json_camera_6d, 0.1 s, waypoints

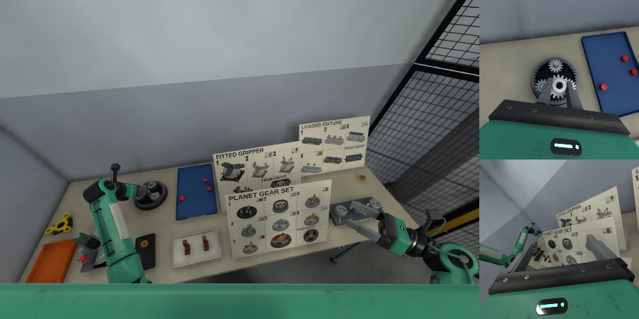R 342 163 530, -79 -39 48, 58 -23 78, 110. L -469 132 826, 9 9 99, 99 12 -10, 27. Base. Camera 833, 0 -67 -75
{"right": {"position": [0.342, 0.163, 0.530], "rotation": [0.195, -0.892, -0.407, 0.583, -0.228, 0.779], "gripper": 0.110}, "left": {"position": [-0.469, 0.132, 0.826], "rotation": [0.130, -0.989, 0.077, 0.988, 0.122, -0.100], "gripper": 0.027}, "base": [0.000, 0.000, 0.000]}

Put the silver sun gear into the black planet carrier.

{"right": {"position": [0.342, 0.162, 0.531], "rotation": [0.195, -0.892, -0.408, 0.584, -0.229, 0.779], "gripper": 0.110}, "left": {"position": [-0.476, 0.150, 0.835], "rotation": [0.125, -0.989, 0.078, 0.988, 0.117, -0.099], "gripper": 0.000}, "base": [0.000, 0.000, -0.001]}
